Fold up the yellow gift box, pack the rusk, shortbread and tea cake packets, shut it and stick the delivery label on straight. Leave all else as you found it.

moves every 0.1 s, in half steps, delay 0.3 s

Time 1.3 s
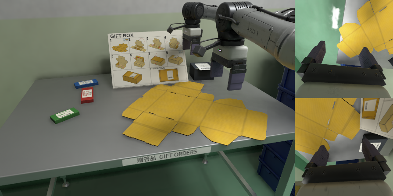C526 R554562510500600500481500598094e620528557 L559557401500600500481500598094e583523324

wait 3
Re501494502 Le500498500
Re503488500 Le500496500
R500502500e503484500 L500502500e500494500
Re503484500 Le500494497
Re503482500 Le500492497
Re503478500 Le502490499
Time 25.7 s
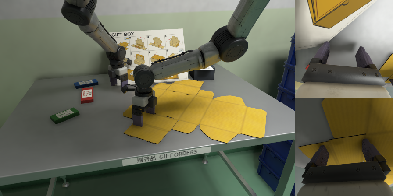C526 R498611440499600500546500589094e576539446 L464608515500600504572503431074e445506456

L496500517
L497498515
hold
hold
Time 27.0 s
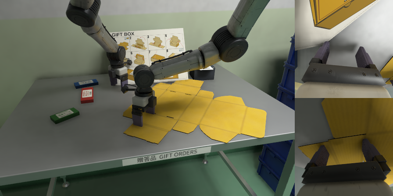C526 R498611440499600500546500589094e576539446 L464608517500600505572503431074e448507456

R566486525 L555498423495486497500e473486494
R567492522 L554502419495486497500e479496491
R562496520 L550500420495486497500
R564500522499502498500 L551502421495484497500
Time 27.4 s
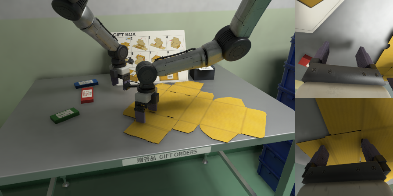C526 R501608441500600500546500589094e581538449 L468605508500600505574503433075e437501455

R565506523 L552502423495484497500
R565510523e557488514 L552504423497486497500
R564514522e555486511 L551510424497486497500
R560516520e549488508 L547514430495486497500
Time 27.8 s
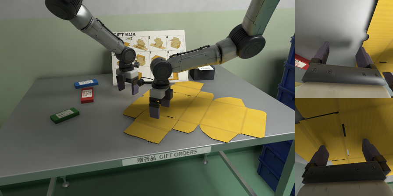C526 R516606446500600500547500588094e595537452 L480604490502600501582499442075e433501453

R540520510 L532512454
R517520501
R503518497 L497500500500500500500
R503516497
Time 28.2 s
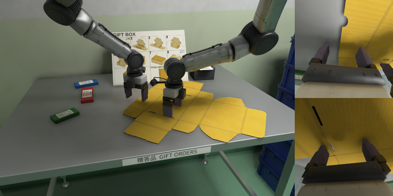C526 R529609450500600500547500588094e606535454 L491606474504600499587496452075e433505450

R503516497
hold
hold
hold
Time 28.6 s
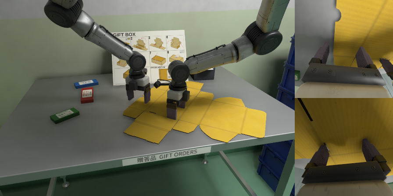C526 R532611451500600500547500588094e608535454 L492606472504600498588496453075e433506449

L499500498
L497500500
hold
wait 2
R505518496 L503514497
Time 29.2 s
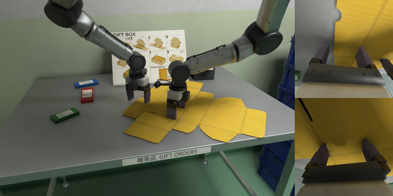C526 R532611451499600500547500588094e608535454 L492607472504600498588496452075e433506449

R505522496 L507526499501500502500
R506524495 L507528499
R506528495 L506520498501500502500
L509510492
L516504488e512504505
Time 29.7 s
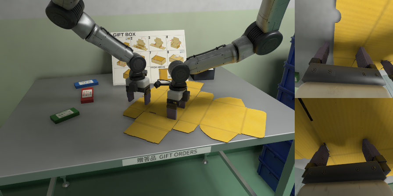C526 R532611451499600500547500588094e608535454 L492608472504600498588496452075e435508449

L515502490
L509502492500500500500
hold
hold
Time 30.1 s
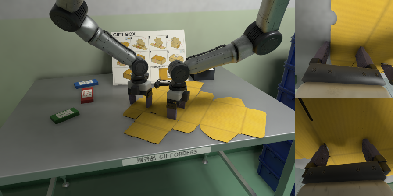C526 R532611451500600500547500588094e608535454 L494612472503600499588497452074e438510449

L512502490
L518498487
L519482486496500493500
L519462486494500487500
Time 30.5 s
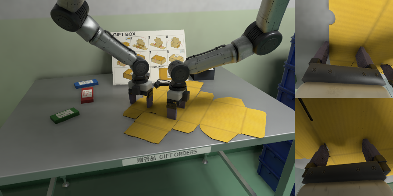C526 R532611451500600500547500588094e608535454 L494612471502600500588498452075e438510449

L522450483491500484500
L527450482490502482500
L530450479490502482500
L528458481491500484500e483478504
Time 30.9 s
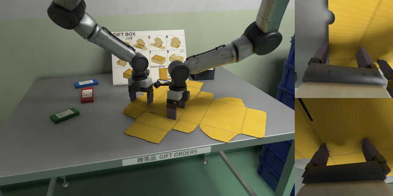C526 R532611451500600500547500588094e608535454 L495606471506600498588494453077e436508450

L502488496494500487500
L466524516496500493500
L456554520495500494500
L477566510495500491500
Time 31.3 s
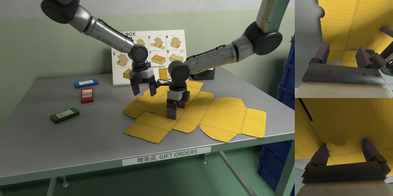C526 R532611451500600500547500588094e608535454 L500597468516598492586482453075e431503450

L497542500494500487500
L509506492491500481500
L511470491487500476500
L511452491487500479500
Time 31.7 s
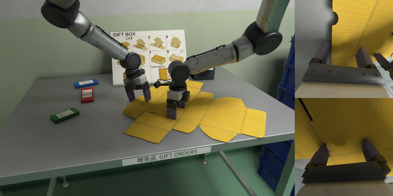C526 R532611451500600500547500588094e608535454 L493608472521597489585476453075e431506448

L524454485495500494500e487476509
L533470480505500509500e505474524
L530484482506500510500
hold
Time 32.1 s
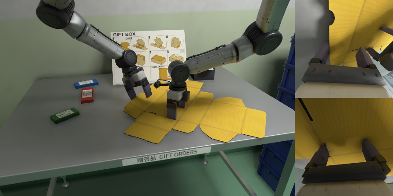C526 R532611451499600500547500588094e608535454 L496602471535592482581461456075e428507445

hold
hold
L511504491497500497460
L511504491497500497460
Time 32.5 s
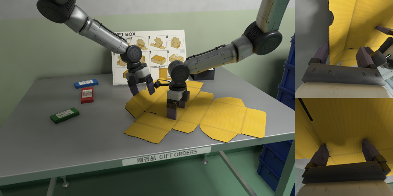C526 R532611451500600500547500588094e608535454 L498598469528595486583468455076e428502449

L511504491499502496460
L511506491500502497460
L508506491499500498460
L508504491499500498460
R500500497500500500500 L502500496500500500460
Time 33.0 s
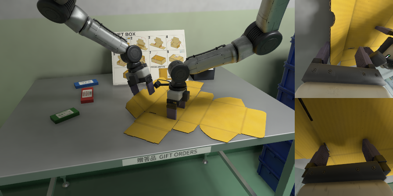C526 R532611451500600500547500588094e608535454 L499598469529595485583468455065e429503449

L503504495500502500462
hold
hold
hold
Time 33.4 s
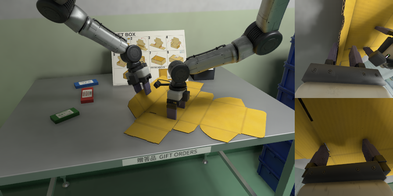C526 R532611450500600500547500588094e608535454 L498598469529595486583468455034e428502449

L502504499500500500500
hold
hold
hold
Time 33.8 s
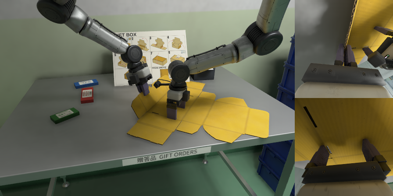C526 R532611450500600500547500588094e608535454 L500598469530594485583467455006e428503449

R502506499
R503510497
R503514497
R505516496 L493506501
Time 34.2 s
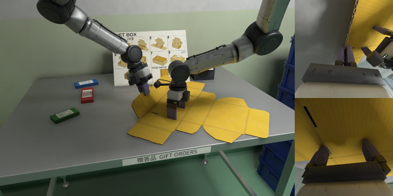C526 R532611450500600500547500588094e608535454 L500598469531594484583465456005e428503448

L500506497
L508508493501502504500
L514510488500500503500
R505516496 L515512487498500501500
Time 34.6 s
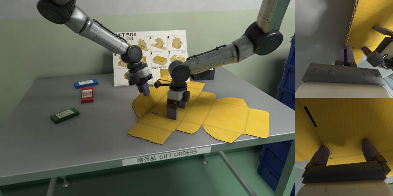C526 R532611450499600500547500588094e608535453 L500598468531594484583465456004e428503448

L514514488
hold
hold
L506508492
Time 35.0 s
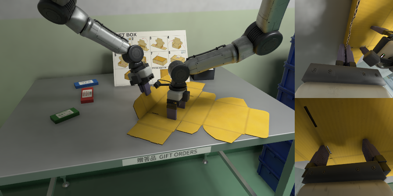C526 R532611450500600500547500588094e608535453 L502597468532594484583465457003e429503448

R503512497 L503502492
R498492501 L503500492
R500474503 L505502490
R536470493500494500500 L515504474498494501500
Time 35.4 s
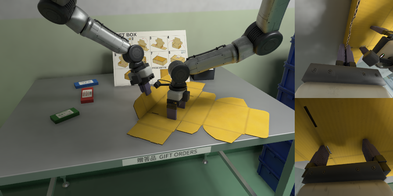C526 R532611450500600500547500588094e608535453 L502597467531594484583465457002e429503448

R582480482500488500500 L526504459500490503500
R613492471499484498500e597468498 L538506446500486503500
R613496471500484500500e594464495 L538504446498486501500
R607498473500484500500 L535504449498486501500
